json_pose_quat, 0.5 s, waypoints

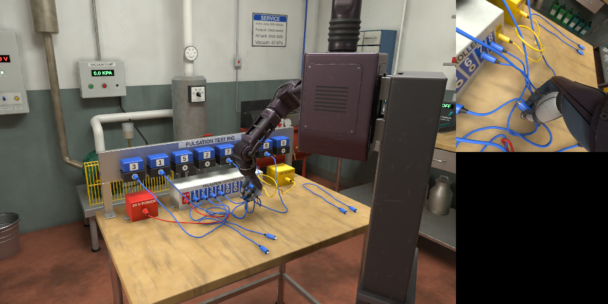R 416 -267 889, 37 17 -91, -62 -68 -38, 8, tips 14 26 106, 17 48 106, 4 46 106, -10 41 102, -23 40 91. Base. Camera -117 777 1414, 49 -83 -28, -86 -51 0
{"arm": {"position": [0.416, -0.267, 0.889], "rotation": [0.152, -0.907, 0.368, -0.140], "gripper": 0.008, "thumb": [0.014, 0.026, 0.106], "index": [0.017, 0.048, 0.106], "middle": [0.004, 0.046, 0.106], "ring": [-0.010, 0.041, 0.102], "little": [-0.023, 0.040, 0.091]}, "base": [0.000, 0.000, 0.000]}

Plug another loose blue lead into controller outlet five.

{"arm": {"position": [0.453, -0.288, 0.868], "rotation": [0.166, -0.941, 0.267, -0.123], "gripper": 0.000, "thumb": [0.014, 0.047, 0.099], "index": [0.017, 0.035, 0.102], "middle": [0.004, 0.038, 0.102], "ring": [-0.010, 0.039, 0.101]}}
